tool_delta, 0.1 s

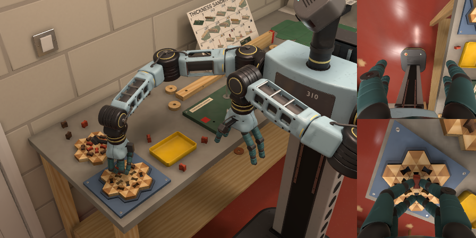R -218 933 934, 0 100 1, 26 -1 96, 5, tips 19 -10 131, 19 12 131, -19 7 130, -19 -8 130. L 150 756 838, 0 100 0, -70 0 71, 112, tips 19 66 131, 19 -66 131, -19 -66 131, -19 66 131. Base. Camera 1001, -2 61 79, 100 3 0

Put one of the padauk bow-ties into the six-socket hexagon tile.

R501499505498500499495t500503499i500496498m500500499r500500500 L500500500500500500500
